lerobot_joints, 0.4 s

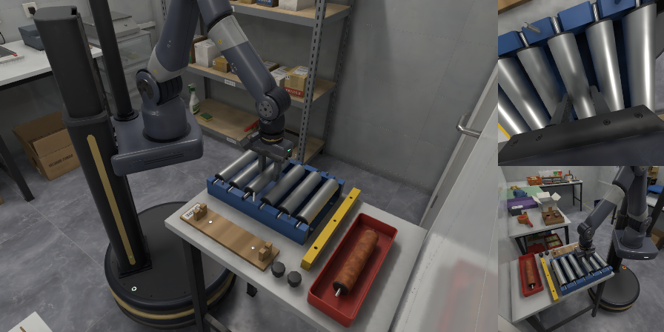R joints 56 37 98 0 44 93, 289 -342 842, 0 -1 -100, -51 86 -1, 37. Torso joints 460. Base. Camera -48 -989 1430, 31 73 -61, 93 -38 1
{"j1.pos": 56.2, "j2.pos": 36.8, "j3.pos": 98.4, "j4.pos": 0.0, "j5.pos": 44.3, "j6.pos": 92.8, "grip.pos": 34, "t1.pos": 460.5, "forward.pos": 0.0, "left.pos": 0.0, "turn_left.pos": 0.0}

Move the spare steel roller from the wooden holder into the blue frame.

{"j1.pos": 56.1, "j2.pos": 38.1, "j3.pos": 98.6, "j4.pos": 0.0, "j5.pos": 42.9, "j6.pos": 92.9, "grip.pos": 0, "t1.pos": 460.6, "forward.pos": 0.0, "left.pos": 0.1, "turn_left.pos": 0.0}
